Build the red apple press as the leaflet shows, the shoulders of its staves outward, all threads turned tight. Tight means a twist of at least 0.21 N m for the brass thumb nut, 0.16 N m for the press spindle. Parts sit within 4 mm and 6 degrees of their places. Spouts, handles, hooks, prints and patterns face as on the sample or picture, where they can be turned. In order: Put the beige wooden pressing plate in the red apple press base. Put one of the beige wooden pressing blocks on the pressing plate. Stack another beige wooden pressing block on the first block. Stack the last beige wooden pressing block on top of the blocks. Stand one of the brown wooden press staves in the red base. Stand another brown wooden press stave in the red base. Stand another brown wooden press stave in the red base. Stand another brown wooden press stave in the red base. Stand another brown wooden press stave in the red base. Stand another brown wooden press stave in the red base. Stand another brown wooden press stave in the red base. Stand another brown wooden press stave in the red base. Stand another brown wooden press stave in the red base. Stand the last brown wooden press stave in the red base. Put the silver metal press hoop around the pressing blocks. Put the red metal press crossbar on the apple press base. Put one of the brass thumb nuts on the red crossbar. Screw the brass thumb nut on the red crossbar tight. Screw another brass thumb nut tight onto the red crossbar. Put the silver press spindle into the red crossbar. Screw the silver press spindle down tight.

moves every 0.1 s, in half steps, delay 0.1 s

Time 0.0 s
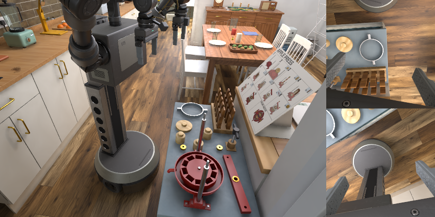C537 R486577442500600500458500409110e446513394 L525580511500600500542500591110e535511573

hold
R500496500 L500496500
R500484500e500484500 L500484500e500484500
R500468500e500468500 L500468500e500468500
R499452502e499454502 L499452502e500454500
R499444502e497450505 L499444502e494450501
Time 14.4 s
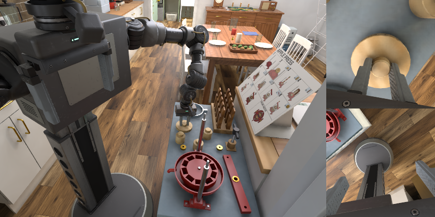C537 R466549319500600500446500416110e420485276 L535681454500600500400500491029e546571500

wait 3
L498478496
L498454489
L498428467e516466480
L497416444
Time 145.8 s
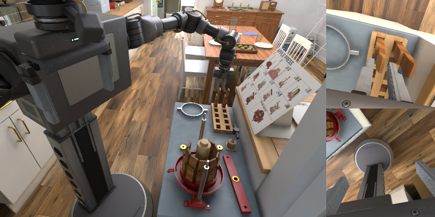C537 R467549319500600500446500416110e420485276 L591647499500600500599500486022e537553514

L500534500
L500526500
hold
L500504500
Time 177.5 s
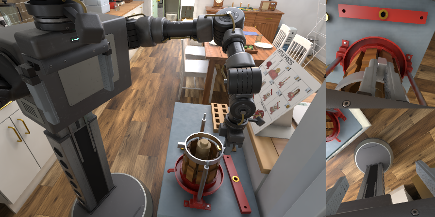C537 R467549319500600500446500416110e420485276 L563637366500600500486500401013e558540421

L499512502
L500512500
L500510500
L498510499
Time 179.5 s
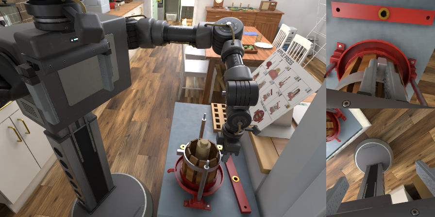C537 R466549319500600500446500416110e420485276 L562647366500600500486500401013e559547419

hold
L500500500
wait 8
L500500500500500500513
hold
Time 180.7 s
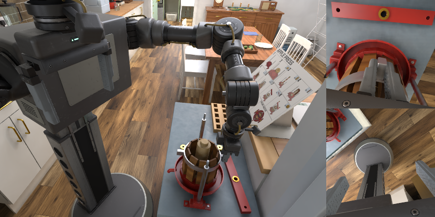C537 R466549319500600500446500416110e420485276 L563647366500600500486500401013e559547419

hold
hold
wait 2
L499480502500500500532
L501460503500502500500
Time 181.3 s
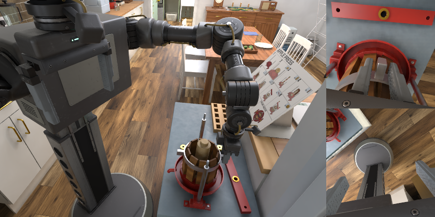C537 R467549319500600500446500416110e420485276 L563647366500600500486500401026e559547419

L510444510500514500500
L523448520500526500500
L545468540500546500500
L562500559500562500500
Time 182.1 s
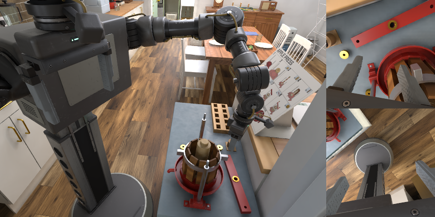C537 R467549319500600500446500416110e420485276 L576643381500600500433500426058e561541431

L517604482501592498500e495584461
L511604449501586498500e482590430
L506590434498566499500e476584421
L503574439498544499500e471574432
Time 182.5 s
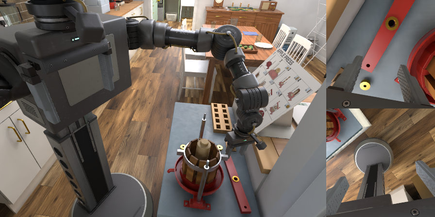C537 R467549319500600500446500416110e420485277 L581663380500600500402500479058e561557425

L499558458498522499500
L497546479
L499526494
hold
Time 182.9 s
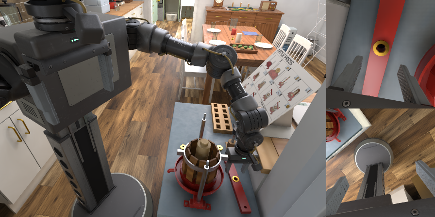C537 R466549319500600500446500416110e420485277 L581676371500600500400500500058e556569415

hold
hold
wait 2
L499500497
hold
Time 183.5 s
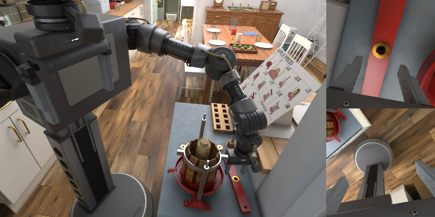C537 R466549319500600500446500416110e420485277 L581677371500600500400500499058e555570414

hold
hold
L500514500
L499530502e492536497
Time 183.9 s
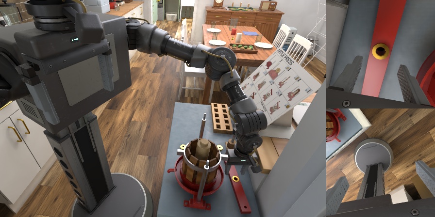C537 R466549319500600500446500416110e420485277 L581677371500600500400500499058e555570414

L499538502e489540495
L501536503
L500520500
L499508502
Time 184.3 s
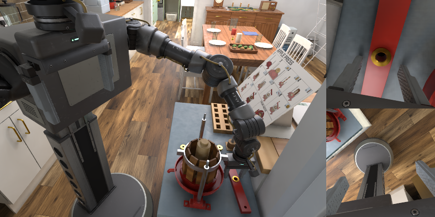C537 R467549319500600500446500416110e420485277 L581684371500600500400500499058e553577413

hold
hold
hold
L500500500500498500460
L498500499500498500460
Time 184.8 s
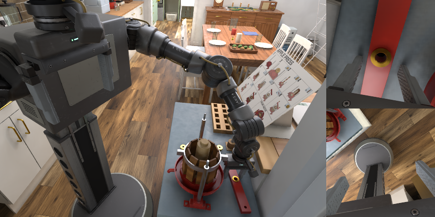C537 R466549319500600500446500416110e420485277 L581684371500600500400500499058e553578413

L498500499500500500460
L498500499500502500460
hold
L500500500500500500500
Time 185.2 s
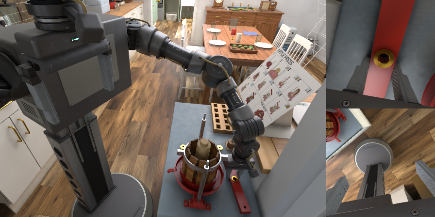C537 R466549319500600500446500416110e420485277 L581684371500600500400500499036e553578413

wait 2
L500478500
L500452500
L501414498500500500500
L497388501
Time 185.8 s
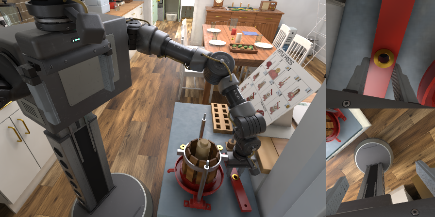C537 R467549319500600500446500416110e420485277 L581679371500600500400500499036e554575414

L493366500
L487360501
L480360501500506500500
L468364500500514500500
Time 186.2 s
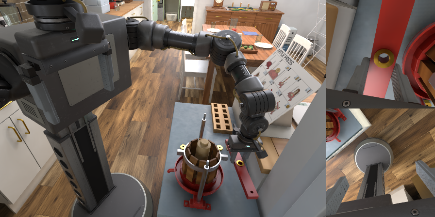C537 R467549319500600500446500416110e420485277 L579654371500600500400500499036e559557420

L447374503500520500500
L429378505499520502500
L417384509499516502500e492412529
L414386509e484402520
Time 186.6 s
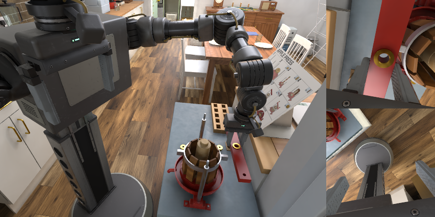C537 R467549319500600500446500416110e420485277 L569630371501600500401501512036e560540427

L408396510e479406517
L407410509e473412511
L411440510e476436503
L421474509e485466494
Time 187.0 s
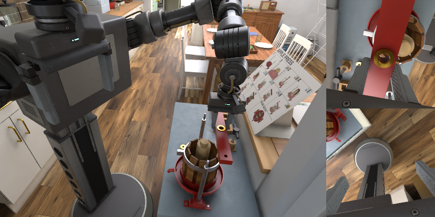C537 R467549319500600500446500416110e420485277 L551611373501600500401501514036e556522431

L447508507
L474524502
L493522500
hold
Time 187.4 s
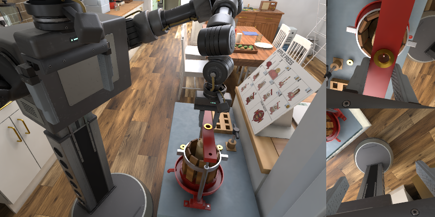C537 R466549319500600500446500416110e420485277 L542613374500600500401500514036e555519430

hold
hold
hold
hold
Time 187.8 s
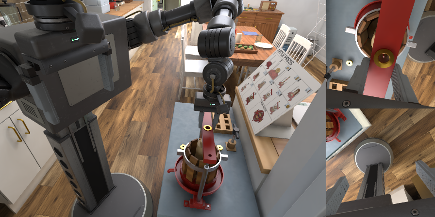C537 R466549319500600500446500416110e420485277 L542613374500600500401500514036e555520429

L502500501497500501500
L500502500494500501500
L499504502494500501500
L499506502
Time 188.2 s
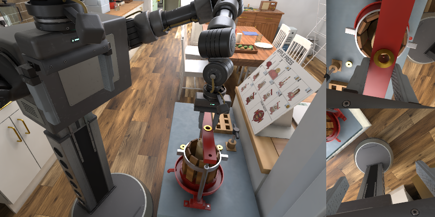C537 R467549319500600500446500416110e420485277 L542614374500600498401500514036e556521430

L500508500
L498508499
L498510499497500501500
L498510499
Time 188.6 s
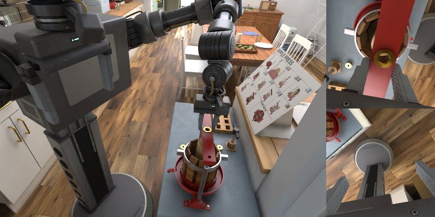C537 R467549319500600500446500416110e420485277 L542616374500600498401500514036e556522430

L500510500
L499508502
L499508502
L498508499
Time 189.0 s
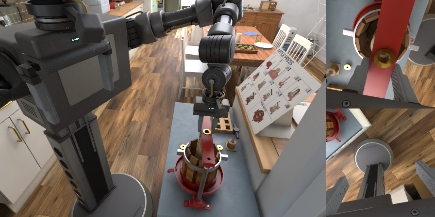C537 R467549319500600500446500416110e420485277 L542619374500600497401500514036e557524431

L498510499
L498510499
L499510502
L499510502
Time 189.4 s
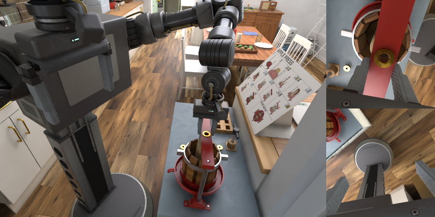C537 R467549319500600500446500416110e420485277 L542621374500600497401500514036e557526430

L499508502
L500506500
L498502499
hold
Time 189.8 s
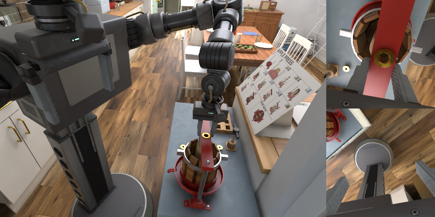C537 R467549319500600500446500416110e420485277 L542623374500600498401500514036e558528429

L498500499
hold
L500496500500500500500
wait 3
L499498502500500500510
L499500502
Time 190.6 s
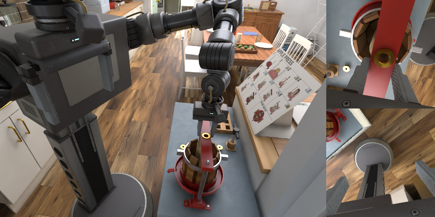C537 R467549319500600500446500416110e420485277 L542623374500600498401500514036e558528429

hold
hold
hold
hold
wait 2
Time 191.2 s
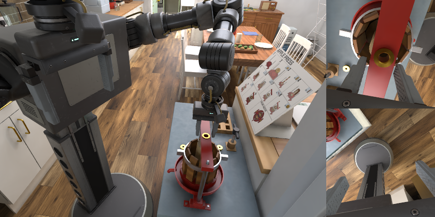C537 R467549319500600500446500416110e420485277 L542623374500600498401500514046e558528429

L500500500498500499500
hold
hold
L499480502499500502503
L498458503
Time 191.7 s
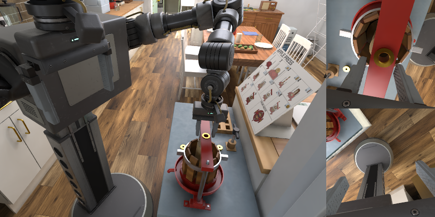C537 R467549319500600500446500416110e420485277 L542623374500600497401500514046e558528429

L497438512
L490432525
L483442554498500499500
L476462581497502501500
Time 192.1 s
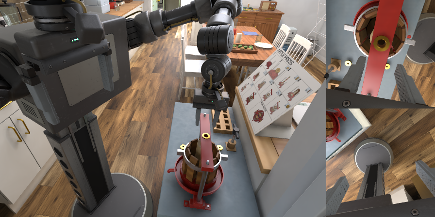C537 R466549319500600500446500416110e420485277 L541611378500600496401500514049e557521434

L472488602e502488596
L468508607497500501500
L470534601497500501500
L474556584496502502500
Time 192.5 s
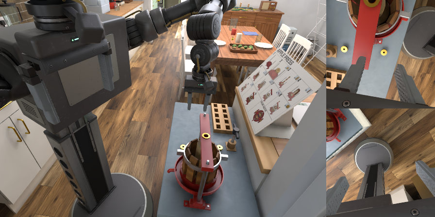C537 R467549319500600500446500416110e420485277 L535609397500600494401501515049e556518452

L479582563
L486600546496502502500
L491610530e519590511
L494612520497500501500e517592504
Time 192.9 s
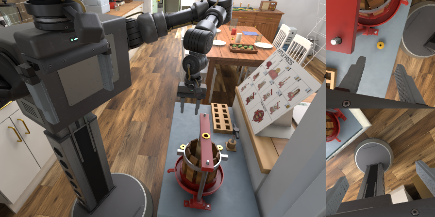C537 R466549319500600500446500416110e420485277 L531626409498600491401500516049e560531463

L494614513497500501500e513592502
L496614509496502499500
L498614506496502499500
L498612506
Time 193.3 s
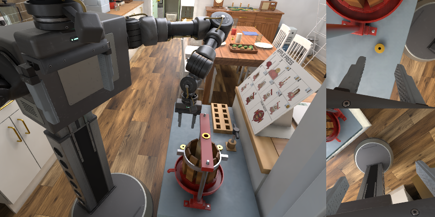C537 R466549319500600500446500416110e420485276 L530649411498599489401500517049e562550463

L499606504497500501500
L502592501496500499500
L500570500e493550507
L500550500
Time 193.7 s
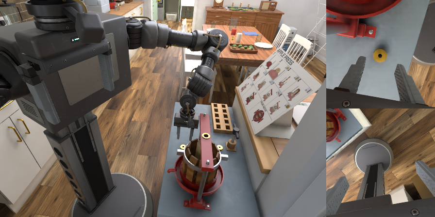C537 R467549319500600500446500416110e420485276 L530669412498599488401500517049e561567466

L499524497
L498510499
hold
hold
hold
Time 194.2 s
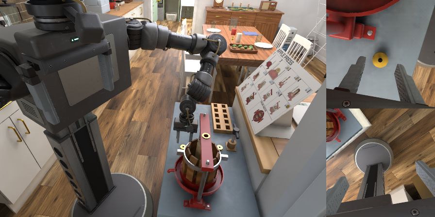C537 R466549319500600500446500416110e420485277 L530674412498599487401500517049e560572465

L500512500
L500524500
L499536502
L500538500
L499536502
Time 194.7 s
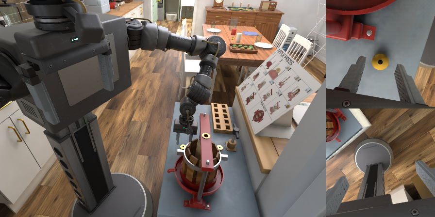C537 R466549319500600500446500416110e420485277 L530678412498599487401500517049e560575465

L500526500
L500516500
hold
L498500499
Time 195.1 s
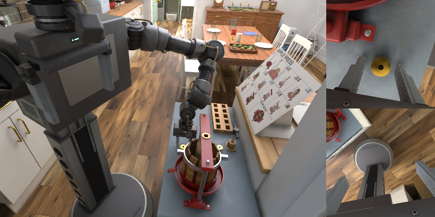C537 R467549319500600500446500416110e420485277 L530684412498599487401500517049e559579465

hold
hold
L500500500500500500460
L500500500500500500460
L500500500500500500460
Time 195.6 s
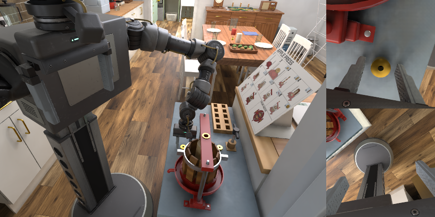C537 R466549319500600500446500416110e420485277 L530684412498599487401500517049e559579465

L499500502500500500460
L499500502500500500467
hold
L500500500
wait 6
L501500498
hold
hold
hold
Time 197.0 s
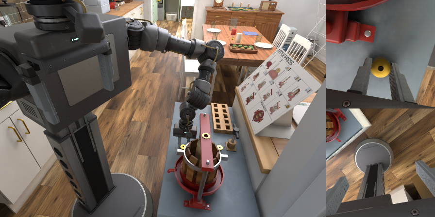C537 R466549319500600500446500416110e420485277 L530684412498599487401500517029e559579465

L500478500
L500452500
L501422498
L499402497e516426499
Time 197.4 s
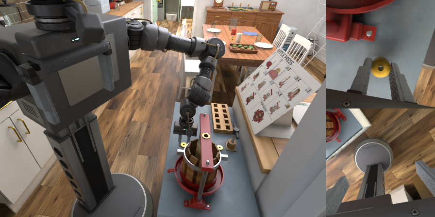C537 R467549319500600500446500416110e420485277 L530678412498599487401500517029e559577466

L501388496
L499384494502500501500
L498386492
L501386488
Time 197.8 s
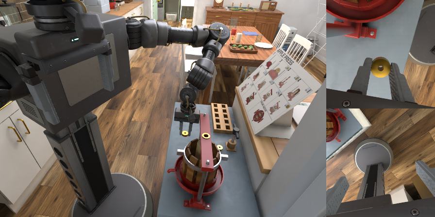C537 R466549319500600500446500416110e420485277 L530656411498599487401500517029e562561466

L501386484e499404487
L501386477e496400488
L501388470e491402484
L503390461e487408479
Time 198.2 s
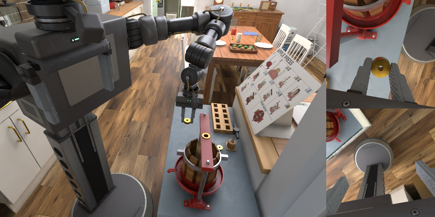C537 R467549319500600500446500416110e420485277 L530634408498599487401500517029e562543464

L503400446e486414467
L506410431e486424454
L508428414e486440435
L510446400e488456422
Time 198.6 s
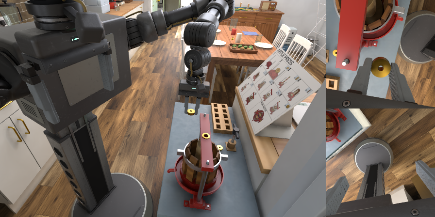C537 R466549319500600500446500416110e420485277 L532614396498599487401500517029e559526458

L509464390e490472411
L509476387e488484404
L510488386e484492402
L510494386e482498403
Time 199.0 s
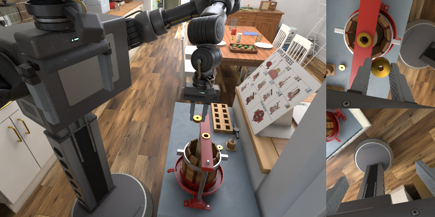C537 R467549319500600500446500416110e420485277 L534608375498599488401500517029e557519440

L510498386e478502405
L509500387e473506404
L509504395e472510413
L510508407e473512423
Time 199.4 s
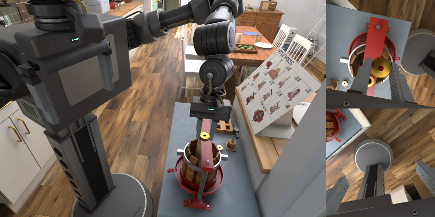C537 R467549319500600500446500416110e420485277 L536607352497599488401500517029e552519420

L506514434
L505518460
L503516485
hold
